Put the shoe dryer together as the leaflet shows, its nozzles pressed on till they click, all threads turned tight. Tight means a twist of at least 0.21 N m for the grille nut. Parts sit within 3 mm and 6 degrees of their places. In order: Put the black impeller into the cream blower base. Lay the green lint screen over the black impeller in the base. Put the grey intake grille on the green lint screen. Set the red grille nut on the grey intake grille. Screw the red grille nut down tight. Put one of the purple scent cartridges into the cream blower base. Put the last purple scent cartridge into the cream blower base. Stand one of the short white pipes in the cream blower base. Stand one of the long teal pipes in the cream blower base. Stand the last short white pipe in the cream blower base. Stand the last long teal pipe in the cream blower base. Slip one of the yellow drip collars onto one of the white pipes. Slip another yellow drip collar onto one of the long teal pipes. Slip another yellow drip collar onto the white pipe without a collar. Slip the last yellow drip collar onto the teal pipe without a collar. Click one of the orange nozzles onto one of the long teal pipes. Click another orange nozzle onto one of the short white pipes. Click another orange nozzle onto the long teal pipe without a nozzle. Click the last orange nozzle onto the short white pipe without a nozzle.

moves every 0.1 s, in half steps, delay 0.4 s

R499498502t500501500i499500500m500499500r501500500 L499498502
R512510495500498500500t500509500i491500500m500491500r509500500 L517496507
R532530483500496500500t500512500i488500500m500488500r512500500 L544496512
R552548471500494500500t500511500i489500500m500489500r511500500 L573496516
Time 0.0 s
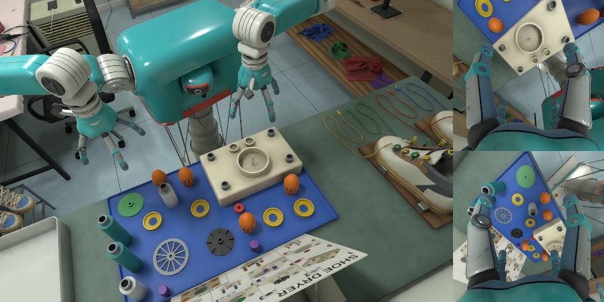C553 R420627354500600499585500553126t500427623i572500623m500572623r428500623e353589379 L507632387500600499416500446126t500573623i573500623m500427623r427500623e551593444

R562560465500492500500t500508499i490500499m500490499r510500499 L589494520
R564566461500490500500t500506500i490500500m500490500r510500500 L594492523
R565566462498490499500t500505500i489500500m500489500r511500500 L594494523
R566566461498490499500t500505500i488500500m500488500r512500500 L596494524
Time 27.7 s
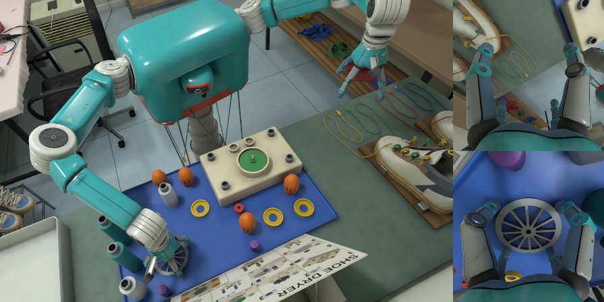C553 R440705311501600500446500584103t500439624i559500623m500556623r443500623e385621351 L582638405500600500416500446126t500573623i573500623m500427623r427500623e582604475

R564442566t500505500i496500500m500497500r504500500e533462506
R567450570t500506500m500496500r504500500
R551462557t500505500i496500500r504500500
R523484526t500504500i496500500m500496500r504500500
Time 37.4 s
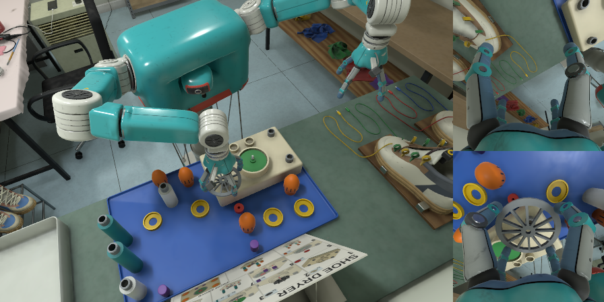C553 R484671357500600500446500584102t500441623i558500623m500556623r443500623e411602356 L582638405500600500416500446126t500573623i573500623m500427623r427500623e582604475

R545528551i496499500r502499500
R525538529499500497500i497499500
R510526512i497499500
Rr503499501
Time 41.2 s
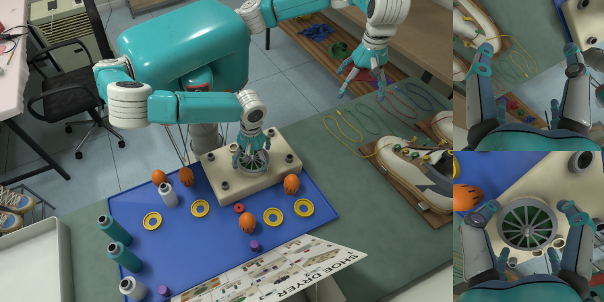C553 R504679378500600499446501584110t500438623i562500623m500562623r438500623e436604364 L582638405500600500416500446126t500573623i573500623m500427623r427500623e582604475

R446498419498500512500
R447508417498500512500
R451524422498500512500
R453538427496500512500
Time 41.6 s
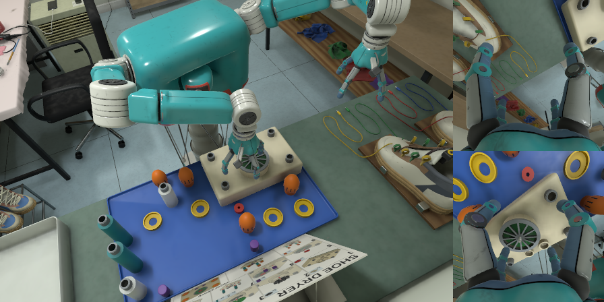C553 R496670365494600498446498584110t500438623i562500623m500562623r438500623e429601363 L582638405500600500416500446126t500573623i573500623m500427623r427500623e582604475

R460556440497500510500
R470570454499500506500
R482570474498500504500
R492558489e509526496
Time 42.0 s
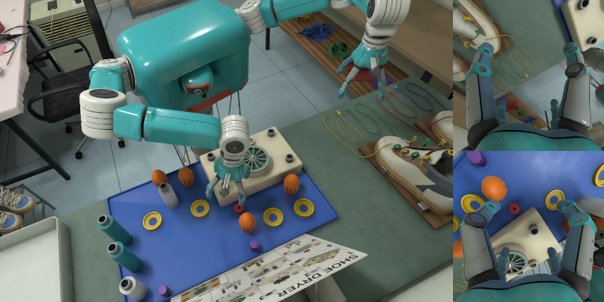C553 R485674347484599497446494584110t500438623i562500623m500562623r438500623e423604358 L582638405500600500416500446126t500573623i573500623m500427623r427500623e582604475

R498530499
R499506502
R499498502
hold
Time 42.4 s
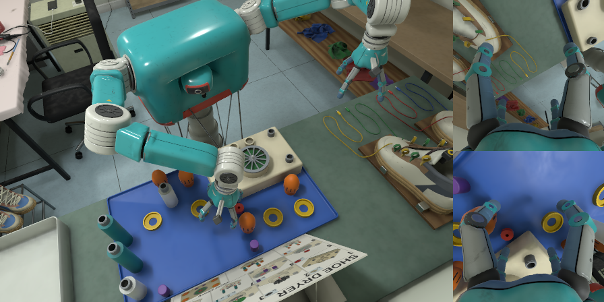C553 R479689338480598496447492584110t500438623i562500623m500562623r438500623e422613355 L582638405500600500416500446126t500573623i573500623m500427623r427500623e582604475

R499500502
R499510502
R499522502
R501524503
R501520503
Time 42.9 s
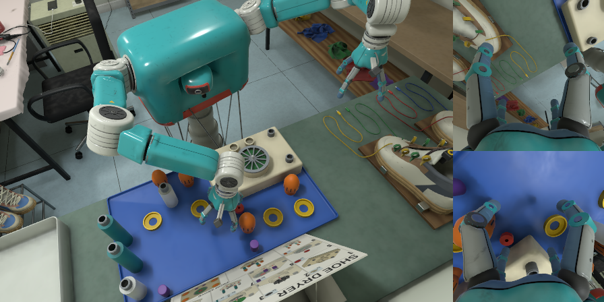C553 R479691338480598496447493584110t500438623i562500623m500562623r438500623e423614355 L582637405500600500416500446126t500573623i573500623m500427623r427500623e582604475

R499516502
R497512501
R494504499
R489504494r499500500
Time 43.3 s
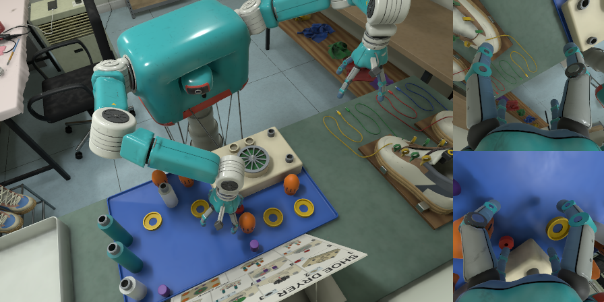C553 R479696338480598496447493584110t500438623i562500623m500562623r438500623e423616355 L582638405500600500416500446126t500573623i573500623m500427623r427500623e582604475

R486504492
R482502491
R481500490
R478500490r503500501
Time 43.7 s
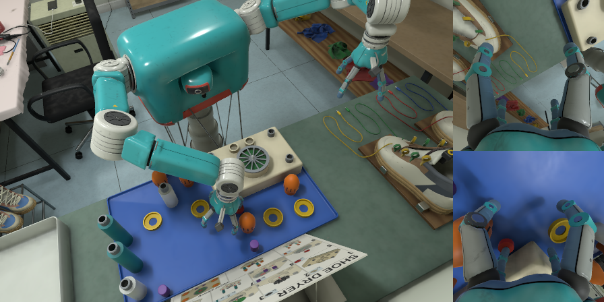C553 R479698338481598496447493584110t500438623i562500623m500562623r437500623e423618354 L582637405500600499416500446126t500573623i573500623m500427623r427500623e582604475

R476502490r505500501
R476500490r507500502
R474500489r511500503
R474502489r513500503
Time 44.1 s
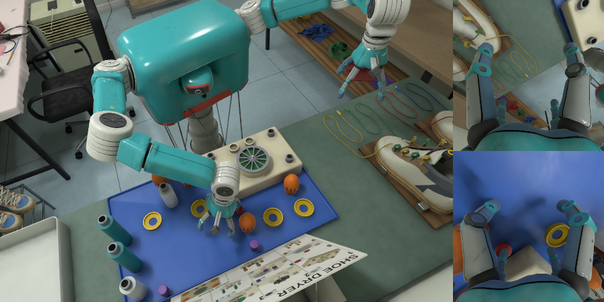C553 R476698336481598496447493584110t500438623i562500623m500562623r435500622e421618354 L582638405500600500416500446126t500573623i573500623m500427623r427500623e582604475

R474502489r515500503
R474504489r517500504
R481498490r502500501
R482494491r496500499
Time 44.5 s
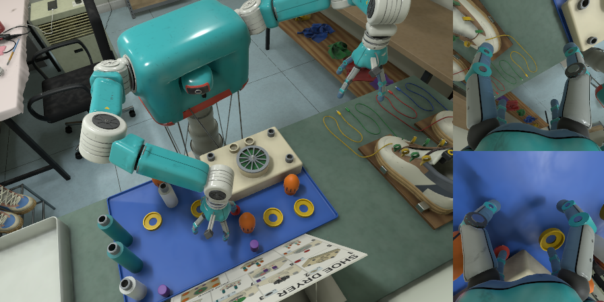C553 R472698333482598496447493584110t500438623i562500623m500562623r429500621e417617353 L582638405500600500416500446126t500573623i573500623m500427623r427500623e582604475

R488492493
R496488498r496500499
R501476503
R499468502
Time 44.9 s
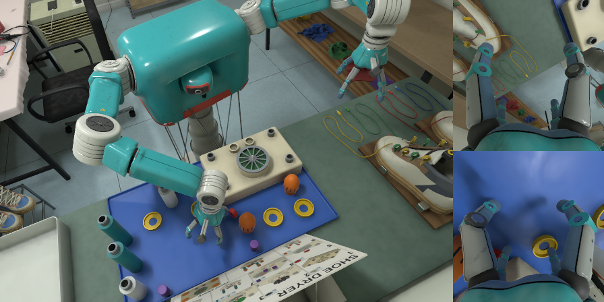C553 R467699330481598496447493584110t500438623i562500623m500562623r443500624e413617352 L582638405500600500416500446126t500573623i573500623m500427623r427500623e582604475

R497476501
hold
hold
hold
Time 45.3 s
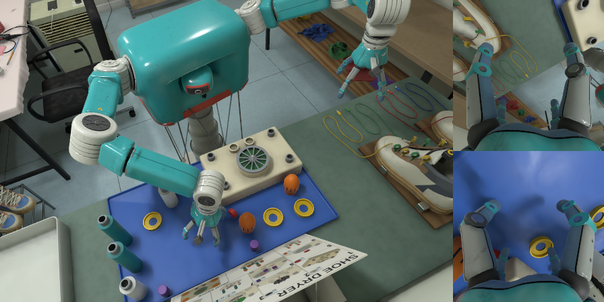C553 R466696330480598496447493584110t500438623i562500623m500562623r438500623e412615352 L582638405500600500416500446126t500573623i573500623m500427623r427500623e582604475

R510506498
R521514495
R520514501
R513512509
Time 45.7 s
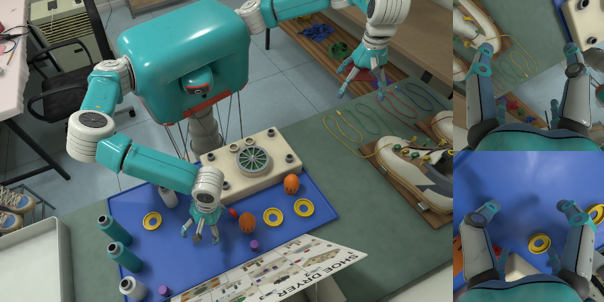C553 R466694330480598496447493584110t500438623i562500623m500562623r438500623e412615352 L582638405500600500416500446126t500573623i573500623m500427623r427500623e582604475

R511506513500500500500
R512498511
R512494511
R512492511
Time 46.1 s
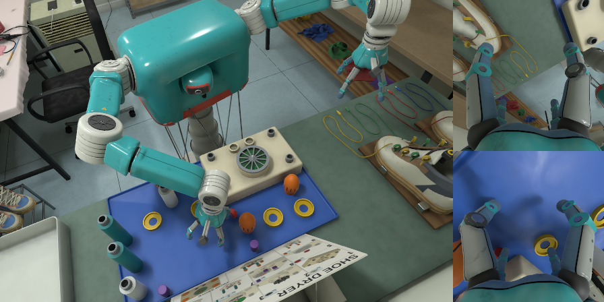C553 R470697330480598496447493584110t500438623i562500623m500562623r438500623e416617352 L582638405500600500416500446126t500573623i573500623m500427623r427500623e582604475

R511490513
R510490510
R509492509
R507490508
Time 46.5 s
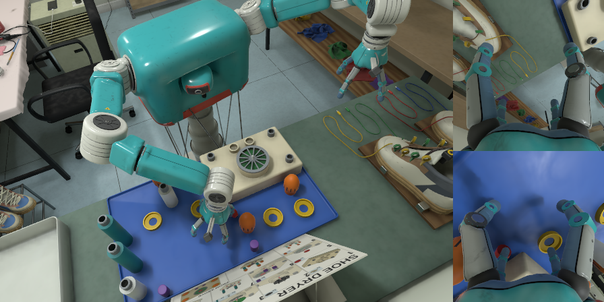C553 R472697332480598496447492584110t500438623i562500623m500562623r438500623e418618353 L582638405500600500416500446126t500573623i573500623m500427623r427500623e582604475

R505486507
R503482504
hold
R499494502
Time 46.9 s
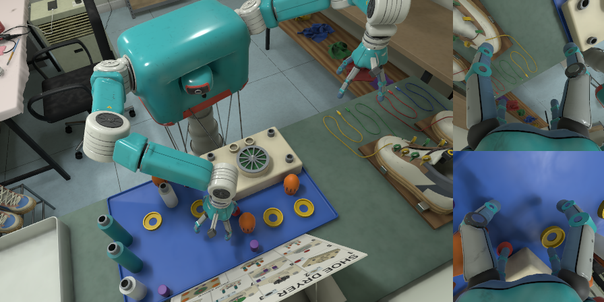C553 R475696334480598496447492584110t500438623i562500623m500562623r438500623e419617353 L582638405500600500416500446126t500573623i573500623m500427623r427500623e582604475

hold
hold
R504466502497492501500t500496500i504500500m500504500r496500500
R508438502496484500500t500489500i510500500m500511500r489500500
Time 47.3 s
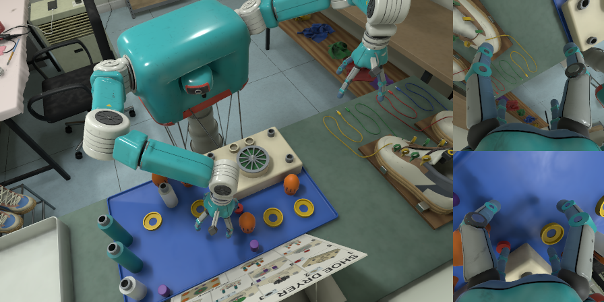C553 R475694334480598496447492584110t500438623i562500623m500562623r438500623e420616354 L582638405500600500416500446126t500573623i573500623m500427623r427500623e582604475

R514434503493476501500
R519446503492468502500i506500500r494500500
R520460504490464502500e510472512
R520470504488464501500e510474512
R520476504489466499500
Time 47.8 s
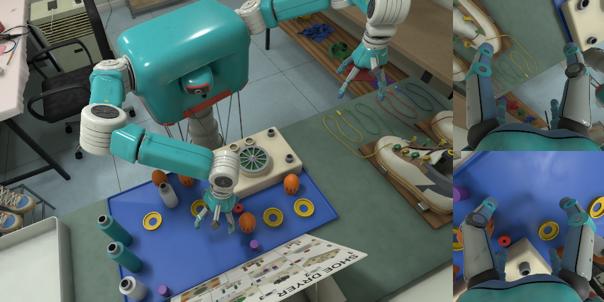C553 R477684334481598491438495578126t500429623i571500623m500571623r428500623e420611355 L582637405500600500416500446126t500573623i573500623m500427623r427500623e582604475

R520480504491466500500
R520482504492464498500
R520484504490464497500
R520486504488464496500
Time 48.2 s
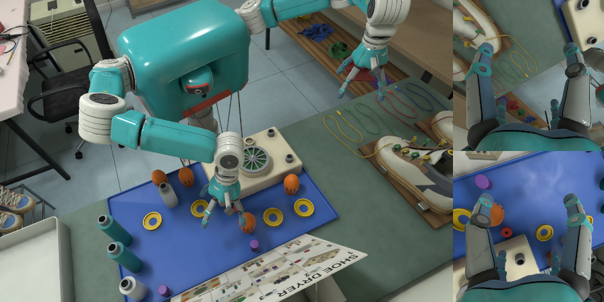C553 R481678335483596479421499561126t500427623i573500623m500573623r427500623e421606357 L582638405500600500416500446126t500573623i573500623m500427623r427500623e582604475

R520488504490464497500
R519490503491464495500
R519492503492466494500
R519492503492466494500
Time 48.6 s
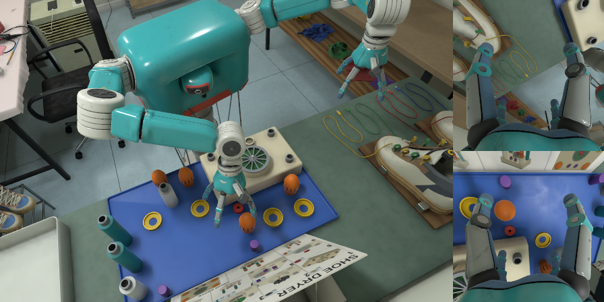C553 R487674335493594467406505534126t500427623i573500623m500573623r427500623e421603358 L582638405500600500416500446126t500573623i573500623m500427623r427500623e582604475

R519494503492464494500
R519496503492464494500
R519500503492464494500
R519502503493464492500
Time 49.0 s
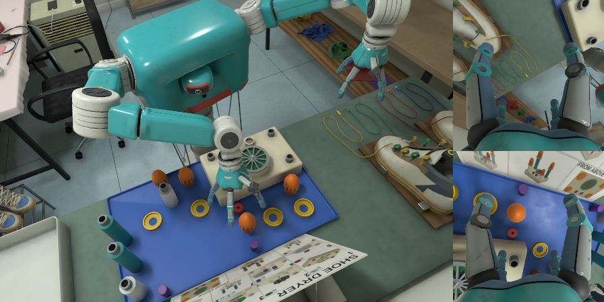C553 R491673335505592462401509511126t500427623i573500623m500573623r427500623e419602358 L582637405500600500416500446126t500573623i573500623m500427623r427500623e582604475

R519506503493466492500
R519510503495466493500e488508493
R519516503496464491500
R519532503496464491500
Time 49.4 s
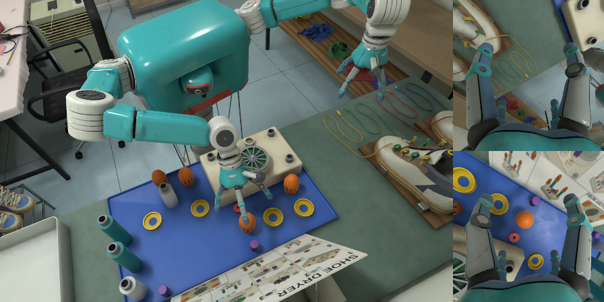C553 R496673336520589460403514482126t500427623i573500623m500573623r427500623e416603357 L582638405500600500416500446126t500573623i573500623m500427623r427500623e582604475

R517546502496466491500
R512556502498476492500
R506558501498486495500
R502536501
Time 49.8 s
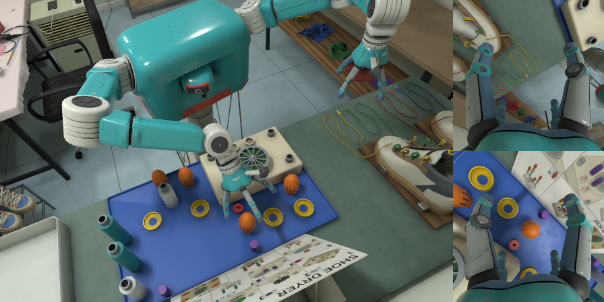C553 R501676336536586464412519456126t500427623i573500623m500573623r427500623e413605355 L582638405500600500416500446126t500573623i573500623m500427623r427500623e582604475

R499510502500498500500
hold
hold
R500506500
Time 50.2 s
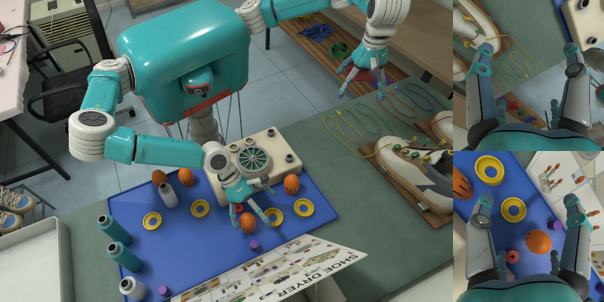C553 R504689336546583469421521442126t500427623i573500623m500573623r427500623e412614352 L582638405500600500416500446126t500573623i573500623m500427623r427500623e582604475

R501518498500502500500
R499524497
R498520499
R493510496
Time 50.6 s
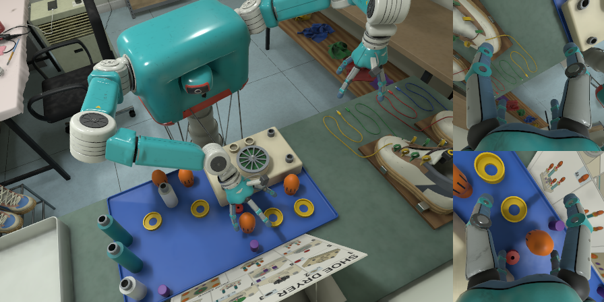C553 R504689336546583469421521442126t500427623i573500623m500573623r427500623e413615352 L582637405500600500416500446126t500573623i573500623m500427623r427500623e582604475

R486502492e491494500
R481496492e491492500
R481496492
R484496492
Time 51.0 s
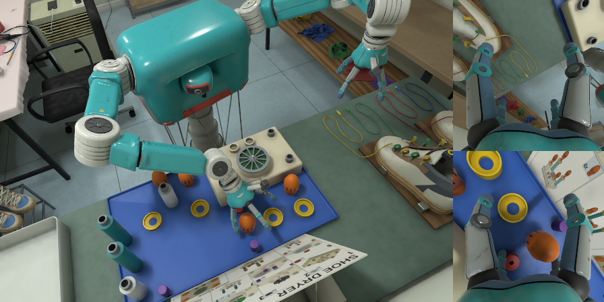C553 R504694336545583469421521443126t500427623i573500623m500573623r427500623e414618352 L582638405500600500416500446126t500573623i573500623m500427623r427500623e582604475

R481498492
R483498493
R483496493
R488496496
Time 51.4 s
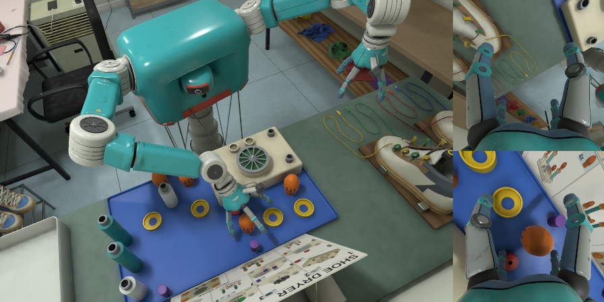C553 R500695333545583468421521443126t500427623i573500623m500573623r427500623e411618351 L582637405500600500416500446126t500573623i573500623m500427623r427500623e582604475

hold
hold
R499498502
R498500504
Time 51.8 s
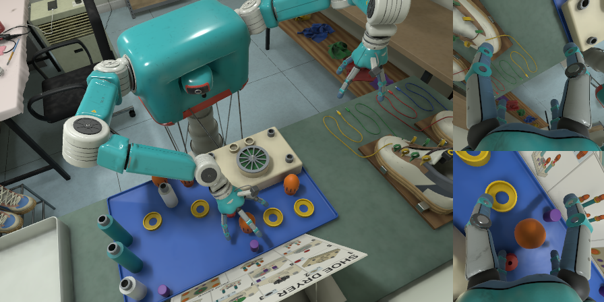C553 R497695331545583468421521443126t500427623i573500623m500573623r427500623e408617351 L582638405500600500416500446126t500573623i573500623m500427623r427500623e582604475

R491500500497500501500
R485498494
R481496492
R481496492
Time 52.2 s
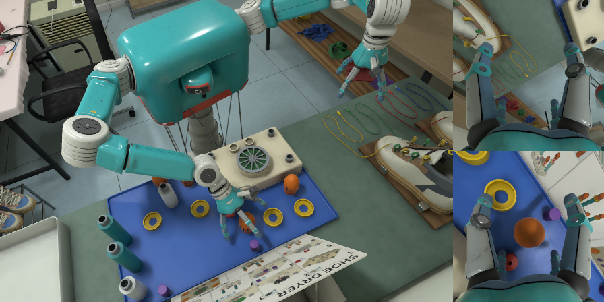C553 R497695331545583469421521443126t500427623i573500623m500573623r427500623e407617351 L582638405500600500416500446126t500573623i573500623m500427623r427500623e582604475

R484498492
R484498492
R482496491
R484496492
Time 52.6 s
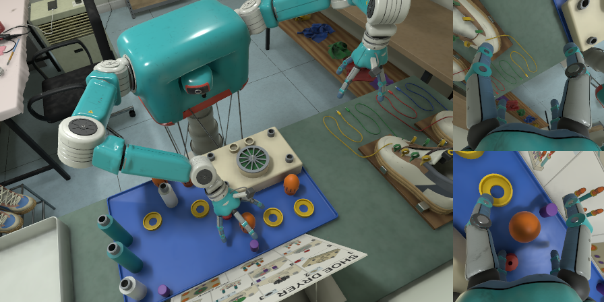C553 R494695330545583468421520443126t500427623i573500623m500573623r427500623e405617351 L582638405500600500416500446126t500573623i573500623m500427623r427500623e582604475

R490496497
R496496500
hold
hold
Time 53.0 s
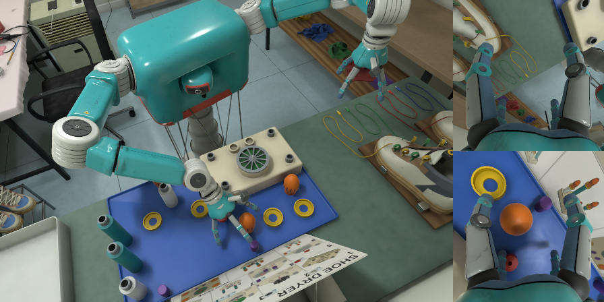C553 R490695328545583468421520442126t500427623i573500623m500573623r427500623e402617350 L582638405500600500416500446126t500573623i573500623m500427623r427500623e582604475

hold
R503494504t500509500i491500500m500492500r509500500
R507490504t500513500i487500500m500488500r512500500
R507478504t500512500i488500500r511500500
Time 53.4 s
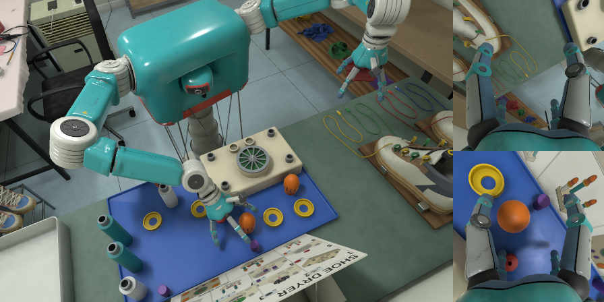C553 R489695327545583468421520442126t500427623i573500623m500573623r427500623e401617350 L582638405500600500416500446126t500573623i573500623m500427623r427500623e582604475

R505466503t500508499i489500499m500490499r510500499
R501448503t500506500i488500500m500490500r511500500
R499432502t500505500i488500500m500489500r511500500e490460510
R496426500t500505500i487500500m500489500r512500500e484458512
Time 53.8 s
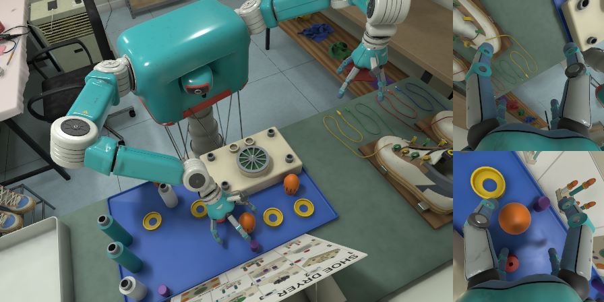C553 R490694328545583468421520442112t500437623i563500623m500563624r437500624e401617350 L582638405500600500416500446126t500573623i573500623m500427623r427500623e582604475

R494432499t500506500i488500500m500489500r511500500e483466511
R494460499t500507500i488500500m500489500r511500500
R497484501t500508500i488500500m500488500r512500500
Rt500509500i488500500m500488500r512500500
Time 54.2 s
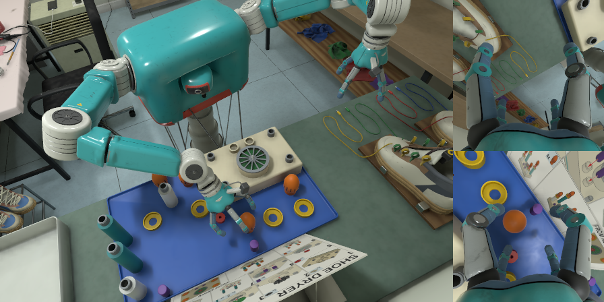C553 R491682328545583468421520442093t500445623i549500623m500552624r449500623e400611352 L582637405500600500416500446126t500573623i573500623m500427623r427500623e582604475

Rt500509500i495500500m500488500r512500500
Rt500512500i495500500m500494500r506500500
Rt500512500i496500500m500494500r505500500
Rt500506500i499500500m500498499r502500499
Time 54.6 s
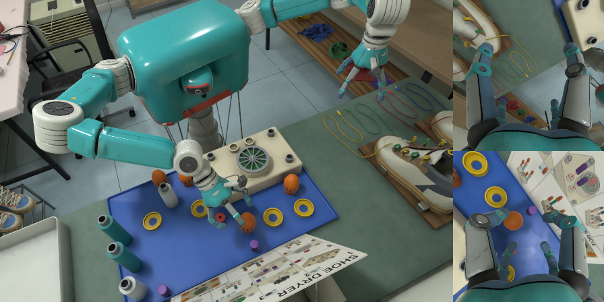C553 R490675328545583468421520442071t500454623i535500623m500539624r462500624e397606353 L582638405500600500416500446126t500573623i573500623m500427623r427500623e582604475

Rt500500499i496500499m500495499r505500499
R496498503502500501500t500501500i503500500m500503500r497500500
R489498508509500509500t500501500
R481498515515502519500
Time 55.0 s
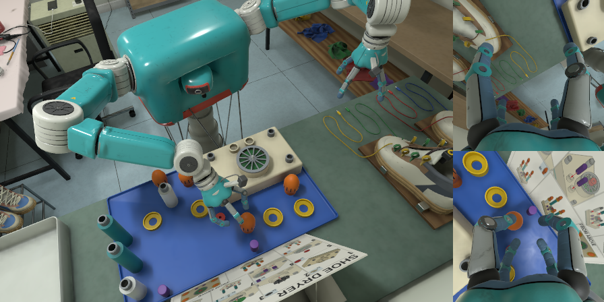C553 R490675328545583468421520442049t500467623i529500623m500530624r471500623e398606353 L582638405500600500416500446126t500573623i573500623m500427623r427500623e582604475

R477504522518500526500m500502500
R475514525521500529500
R472522526522500532500
R472530526523500533500
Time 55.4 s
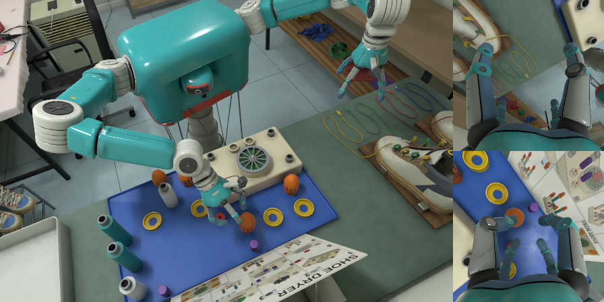C553 R488675329539588473419518444049t500468623i531500623m500531623r469500623e398606354 L582638405500600500416500446126t500573623i573500623m500427623r427500623e582604475

R472544523522500530500
R474560523520500526500
R482568517515500519500
R490560510508500511500
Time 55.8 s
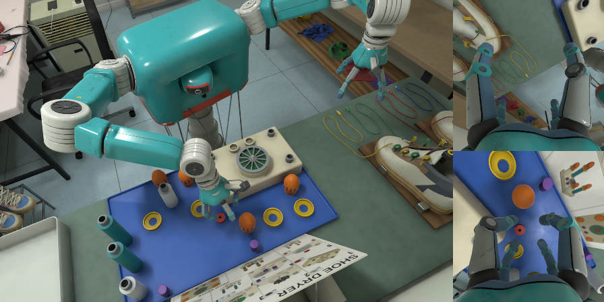C553 R481681335516598488416507446050t500468623i532500623m500532623r469500623e404607353 L582638405500600500416500446126t500573623i573500623m500427623r427500623e582604475

R494534503
R497508501
hold
hold
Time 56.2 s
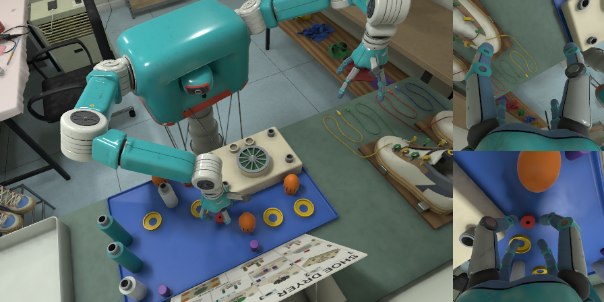C553 R477694339502600499416501446050t500468623i532500623m500532623r469500623e409613352 L582638405500600500416500446126t500573623i573500623m500427623r427500623e582604475

R499514502t500505500i495500500m500495500r505500500e509502500
R498530504499498502500
R498530504t500505500i495500500m500495500r505500500
R497526501500500500500t500505500i495500500m500495500r505500500
R498512499t500505500i495500500m500495500r505500500
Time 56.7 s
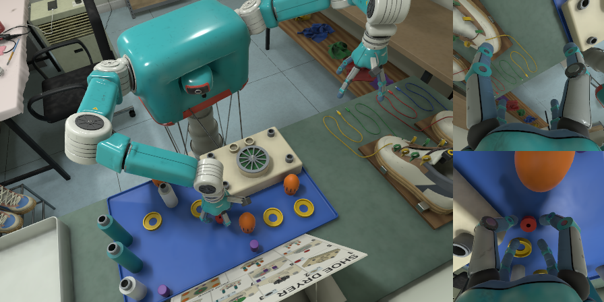C553 R477697339501600500416501446050t500468623i532500623m500532623r469500623e410616352 L582638405500600500416500446126t500573623i573500623m500427623r427500623e582604475

Rt500505500i495500500m500495500r505500500
Rt500505500i495500500m500495500r506500500
Rt500505500i495500500m500495500r506500500
Rt500505500i495500500m500495500r506500500
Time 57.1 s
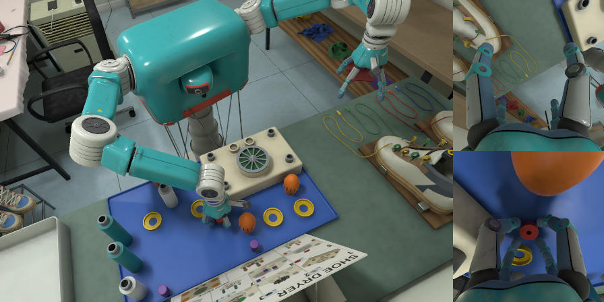C553 R477704339500600500416500446037t500475623i526500623m500526623r475500623e412619351 L582638405500600500416500446126t500573623i573500623m500427623r427500623e582604475

Rt500501499i499500499m500498499r502500499
Rt500505497i491500496m500491496r509500496
R499492502t500511495i484500492m500483492r516500492
R502466505t500514493i480500490m500480489r520500489
